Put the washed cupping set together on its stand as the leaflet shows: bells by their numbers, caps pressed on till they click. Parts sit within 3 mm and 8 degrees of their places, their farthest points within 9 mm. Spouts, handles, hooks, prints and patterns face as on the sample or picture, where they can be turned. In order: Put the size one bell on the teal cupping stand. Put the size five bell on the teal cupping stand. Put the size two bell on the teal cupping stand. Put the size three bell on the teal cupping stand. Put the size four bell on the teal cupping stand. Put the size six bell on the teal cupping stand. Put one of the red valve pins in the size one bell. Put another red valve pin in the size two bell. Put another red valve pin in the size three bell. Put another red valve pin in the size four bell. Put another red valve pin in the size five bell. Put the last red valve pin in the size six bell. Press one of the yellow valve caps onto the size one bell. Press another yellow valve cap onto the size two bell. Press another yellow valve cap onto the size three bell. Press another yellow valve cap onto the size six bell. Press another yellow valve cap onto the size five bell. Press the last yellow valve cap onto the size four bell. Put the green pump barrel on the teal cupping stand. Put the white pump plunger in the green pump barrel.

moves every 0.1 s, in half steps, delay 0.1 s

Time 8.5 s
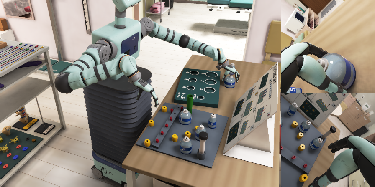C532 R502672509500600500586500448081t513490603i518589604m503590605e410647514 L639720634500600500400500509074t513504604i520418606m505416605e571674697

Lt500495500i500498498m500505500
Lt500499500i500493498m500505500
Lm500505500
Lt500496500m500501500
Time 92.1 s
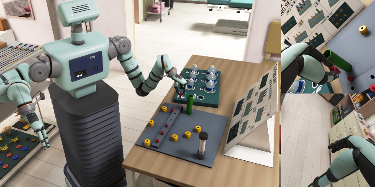C532 R399672449500600500559500419081t513490603i518589604m503590605e317647489 L551696565504600498405505530004t513473604i513451605m505462552e498713605

L560494598500480498500
L558494597502482500500
L558494597502482500500
L560492596500480498500e523480563
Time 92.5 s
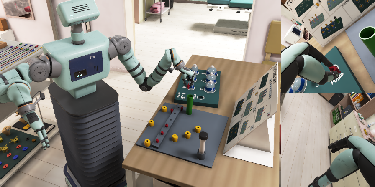C532 R399672449500600500559500419081t513490603i518589604m503590605e317647489 L564696586504600498401505516004t513473604i513451605m505462552e503711617

L559492594500480498500
L557494595500480498500
L558494597502482498500
L558494597502482498500
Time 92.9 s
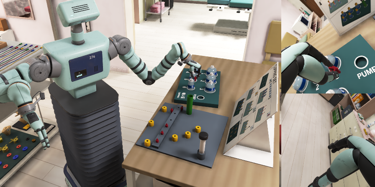C532 R400672449500600500559500419081t513490603i518589604m503590605e317647489 L578695606505600498400505502004t513473604i513451605m505462552e507706629

L558494597500480498500
L557492595500480498500
L557492595502480498500
L559494594502480498500
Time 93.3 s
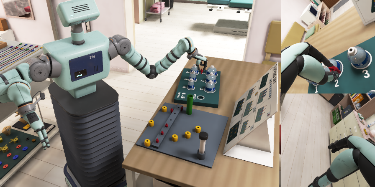C532 R400672449500600500559500419081t513490603i518589604m503590605e317647489 L591694627505600498401505488004t514473604i513451605m505462552e512700638

L557494595502482498500
L555496593502482498500
L552498586502484498500
L545500575502486498500
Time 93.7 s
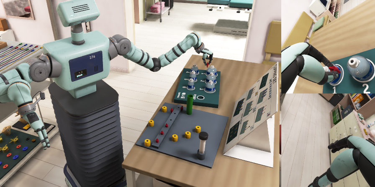C532 R400672449500600500559500419081t513490603i518589604m503590605e317647489 L604693647506600499403505474004t514473604i513451605m505462552e518691645

L537502562502490498500
L528504549502494498500
L519508535
L510512520502498500500
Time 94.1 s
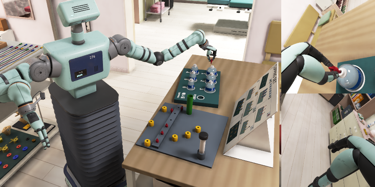C532 R400672449500600500559500419081t513490603i518589604m503590605e317647489 L613694661506600500406506467004t514473604i513451605m505462552e522683649

L504506509
L501500504
hold
hold
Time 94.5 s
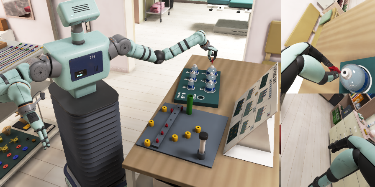C532 R400672449500600500559500419081t513490603i518589604m503590605e317647489 L615696664506600500406506466004t514473604i513451605m505462552e522681650

hold
hold
L496496499
hold
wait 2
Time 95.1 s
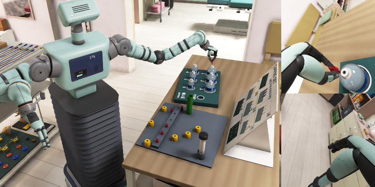C532 R400672449500600500559500419081t513490603i518589604m503590605e317647489 L614696664506600501406506466004t514473604i513451605m505462552e522682650

L502504500499500504500
L505510497499500506500
L505512497499500506500
L504510499501500506500
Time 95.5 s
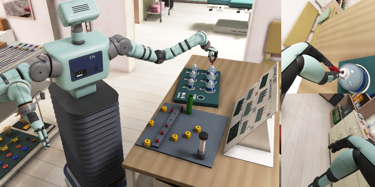C532 R400672449500600500559500419081t513490603i518589604m503590605e317647489 L615698663503600500406503466004t514473604i513451605m505462552e523681649

L502510500
L498510500
hold
hold
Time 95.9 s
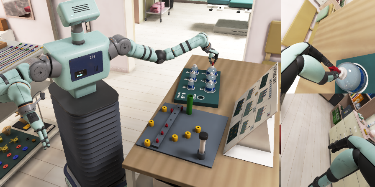C532 R400672449500600500559500419081t513490603i518589604m503590605e317647489 L616701663501600501406501466004t514473604i513451605m505462552e524680648

L498498500
hold
hold
L498502500
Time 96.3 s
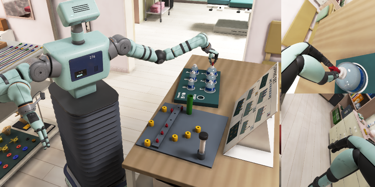C532 R400672449500600500559500419081t513490603i518589604m503590605e317647489 L616701663501600501406501466004t514473604i513451605m505462552e524680648

L498506502
L498508502
L498510500
hold
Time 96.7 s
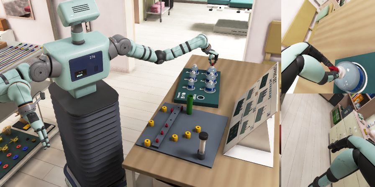C532 R400672449500600500559500419081t513490603i518589604m503590605e317647489 L616703663501600501406501466004t514473604i513451605m505462552e523681648

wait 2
Lt500494499i501504499
Lt500499500i500501500
Lt500501500i500499500
Lt500502500i500499500
Lt500502500i500498500
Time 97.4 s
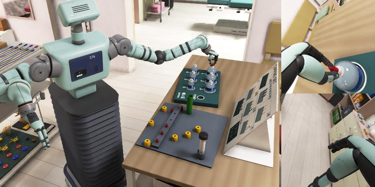C532 R400672449500600500559500419081t513490603i518589604m503590605e317647489 L616704663501600501406501466006t513474605i513450605m505462552e523681648

Lt500503500i499497500
Lt500505500i499494500m500501504
Lt500503500m500500504
Li500496500m500501506
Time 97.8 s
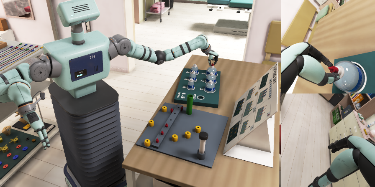C532 R400672449500600500559500419081t513490603i518589604m503590605e317647489 L616704663501600501406501466011t513477605i513446605m505462553e523681648

Lm500500504
Lm500499503
Lm500500502
L496486501m500500502
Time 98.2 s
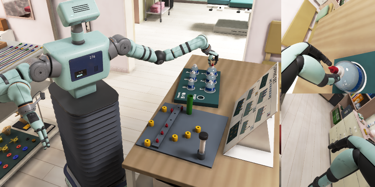C532 R400672449500600500559500419081t513490603i518589604m503590605e317647489 L616704663501600501406501466014t513479605i513442605m505463559e523681648

L496468501
L493452493t500501500m500500502
L486444478500502500500
L471448457500508500500
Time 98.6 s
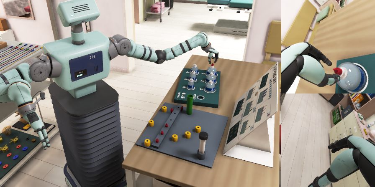C532 R400672449500600500559500419081t513490603i518589604m503590605e317647489 L615698663501600501406501466014t513479605i513442605m505463561e524680648

L457458435498512500500
L445474419498514500500
L442488412500518500500e479546476
L441496410500520500500
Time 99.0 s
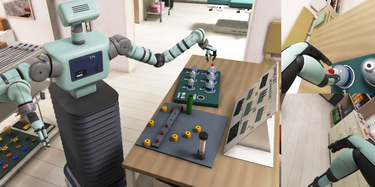C532 R400672449500600500559500419081t513490603i518589604m503590605e317647489 L607690649502600500404502474015t513480605i513442605m505463562e522686644

L439500410498520500500
L439504408498520502500
L439504408498520502500
L441504408498520500500
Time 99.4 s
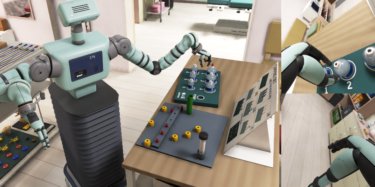C532 R400672449500600500559500419081t513490603i518589604m503590605e317647489 L594690630503600501401503488015t513480605i513442605m505463562e517696638

L441504408498520500500
L439504408498520502500
L441504408498522502500
L441504408498522500500
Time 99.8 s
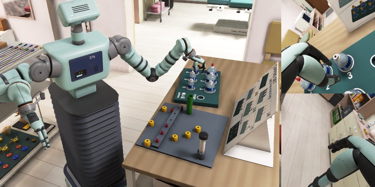C532 R400672449500600500559500419081t513490603i518589604m503590605e317647489 L581691610503600500400503503015t513480605i513442605m505463562e512703629

L441504410498520500500
L441504410498520502500
L441504408498520502500
L441504408498520500500
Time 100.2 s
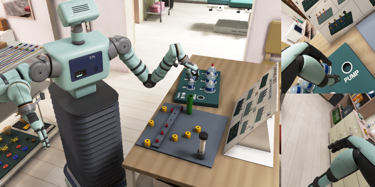C532 R400672449500600500559500419081t513490603i518589604m503590605e317647489 L568693590503600500402503518015t513480605i513442605m505463562e507708618

L439504410498520500500e479512455
L439504410498522500500
L441504410498522500500
L441504410498520500500
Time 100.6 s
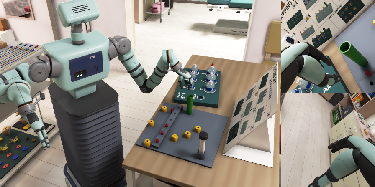C532 R399672449500600500559500419081t513490603i518589604m503590605e317647489 L555694570504600499405504532015t513480605i513442605m505463562e502711608

L441504410500520500500
L442504412498520502500e489498465
L442508412498520502500
L444514413498520500500
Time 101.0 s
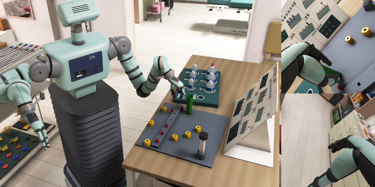C532 R399672449500600500559500419081t513490603i518589604m503590605e317647489 L542695550504600499411504546015t513480605i513442605m505463562e498712599

L445526417498520500500
L453538430498516500500
L465548448498512500500e519498525
L480548469e520498531
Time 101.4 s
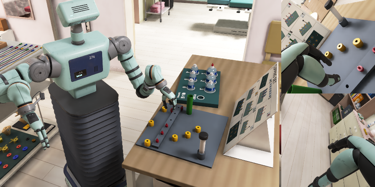C532 R399672449500600500559500419081t513490603i518589604m503590605e317647489 L530701532504600498418504558015t513480605i513442605m505463562e498711597

L491540487498504500500
L498526498
L500510502
hold
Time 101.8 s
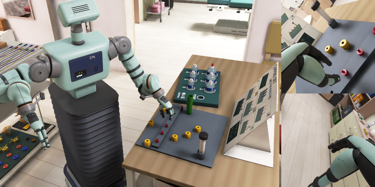C532 R399672449500600500559500419081t513490603i518589604m503590605e317647489 L527710527504600498421505561015t513480605i513442605m505463562e501711602

hold
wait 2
L501498504
L501498506
hold
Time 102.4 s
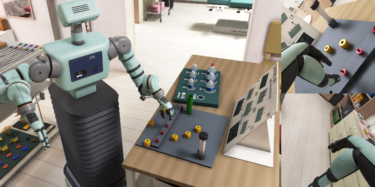C532 R399672449500600500559500419081t513490603i518589604m503590605e317647489 L527710527504600497421505561015t513480605i513442605m505463562e501711603

hold
hold
L502512498
L500526492
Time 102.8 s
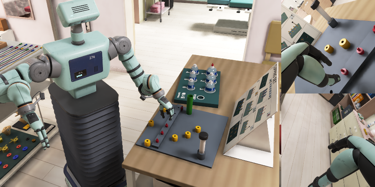C532 R399672449500600500559500419081t513490603i518589604m503590605e317647489 L527711527504600497421505561015t513480605i513442605m505463562e501711603

L501532494
L502530498
L500526500
L498520502
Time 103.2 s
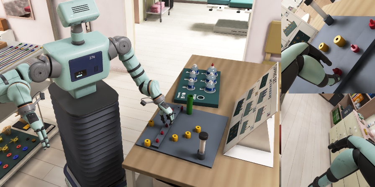C532 R399672449500600500559500419081t513490603i518589604m503590605e317647489 L527718526504600497421505561015t513480605i513442605m505463562e502711606

L500510502
hold
hold
Lt500496500i500503500
Lt500494500i500505500
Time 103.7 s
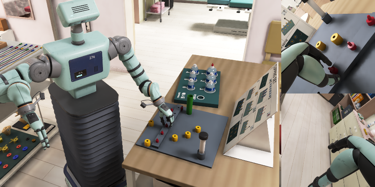C532 R399672449500600500559500419081t513490603i518589604m503590605e317647489 L527720525504600497421505561015t513480605i513442605m505463562e502711608

Li500505500
Lt500495500i501506500
Lt500495500i501506500
Lt500495500i501506500
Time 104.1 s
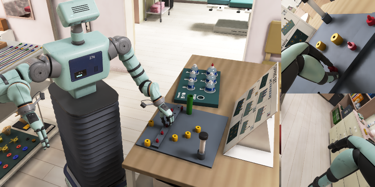C532 R399672449500600500559500419081t513490603i518589604m503590605e317647489 L527720525504600497421505561005t513474605i513448606m505463562e502711608

Lt500497499i500503499
Lt501493497i501507497m500501499
Lt501489496i502511496m500500497
hold
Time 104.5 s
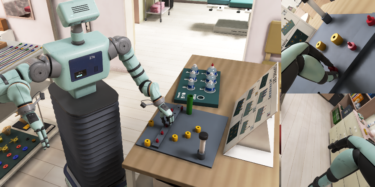C532 R399672449500600500559500419081t513490603i518589604m503590605e317647489 L527720525504600497421505561003t513473604i513450605m505463561e502711608

Li501511496m500500497
Lt501489497m500500497
hold
Lm500500497
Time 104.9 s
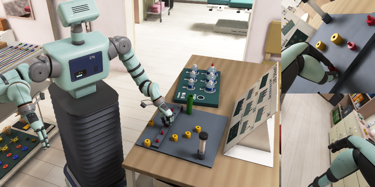C532 R399672449500600500559500419081t513490603i518589604m503590605e317647489 L527720525504600497421505561003t513473604i513451605m506463557e502711608

hold
L500496502
L500484502m500500498
L499468504
L501450504e498496472
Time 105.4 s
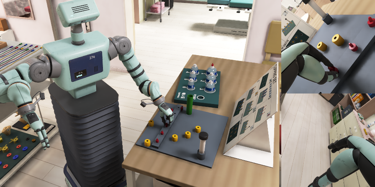C532 R399672449500600500559500419081t513490603i518589604m503590605e317647489 L527718525504600497421505561003t513473605i513451605m506463554e502711607

L504434507500496500500e498496460
L512416520500492500500e490496447
L523410534500488500500
L535420552500484498500
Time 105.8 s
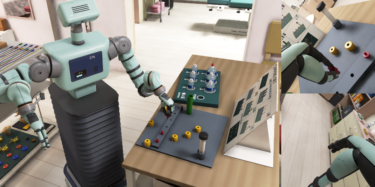C532 R399672449500600500559500419081t513490603i518589604m503590605e317647489 L529703528504600497418505557003t513473605i513451605m506463554e501710599

L547438570500482498500
L555460583500480498500e495498487
L561478590502480498500e511500514
L563490593502480498500e521500535
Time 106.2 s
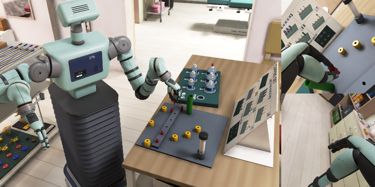C532 R399672449500600500559500419081t513490603i518589604m503590605e317647489 L540692543505600496411506546003t513473605i513451605m506463554e497710591

L563496593502480498500e527500552
L563500592502480498500e530498561
L563500592500482498500e530496568
L561498592500482498500e528492570
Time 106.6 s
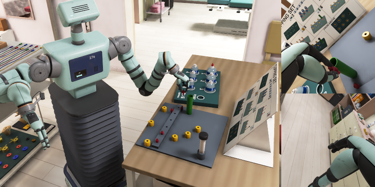C532 R399672449500600500559500419081t513490603i518589604m503590605e317647489 L554691563506600498406507533003t513473605i513451605m506463554e502710601

L561498592500480498500e527488572
L561498592500480498500
L561498592502480498500
L561498590502480498500
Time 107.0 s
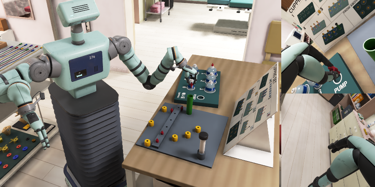C532 R399672449500600500559500419081t513490603i518589604m503590605e317647489 L568691582507600498402508519003t513473605i513451605m506463554e508708615

L561500590499482496500
L561498590499482496500
L561498590500480498500
L561498590500480498500
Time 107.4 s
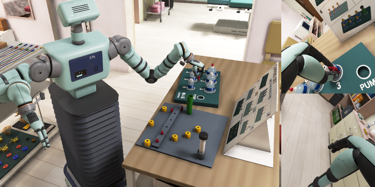C532 R400672449500600500559500419081t513490603i518589604m503590605e317647489 L582692602509600499401509505003t513473605i513451605m506463554e511704628

L561500590502482498500
L560500588501482496500
L558500586499482496500
L552502577500484498500
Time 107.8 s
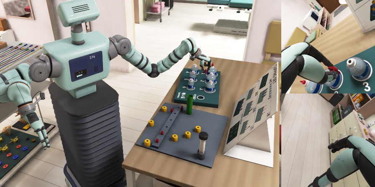C532 R400672449500600500559500419081t513490603i518589604m503590605e317647489 L596692621510599500401510491003t513473605i513451605m506463554e514699637

L546506568502486498500
L538508558502490498500
L527510546
L518512529500498498500
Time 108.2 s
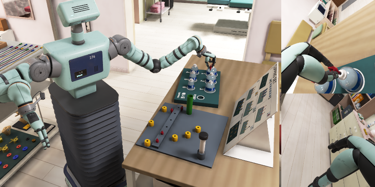C532 R400672449500600500559500419081t513490603i518589604m503590605e317647489 L606694635511599500402510482003t513473605i513451605m506463554e517693642

L512510518
L504506509
hold
hold
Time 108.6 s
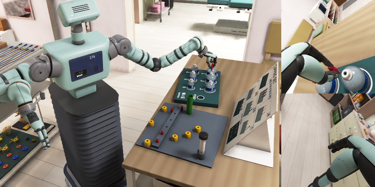C532 R400672449500600500559500419081t513490603i518589604m503590605e317647489 L608696639511599500402511482003t513473605i513451605m506463554e517692644

hold
L498496500500498500500
hold
L500502500500500502500
L504506497501500506500
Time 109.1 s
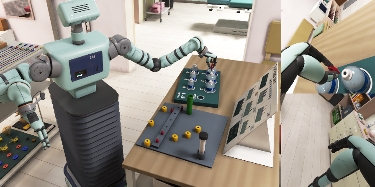C532 R400672449500600500559500419081t513490603i518589604m503590605e317647489 L608696639511599500402511481003t513473605i513451605m506463554e517692644

L504506497499500506500
L504504497499500504500
L502504498499500504500
L500504500
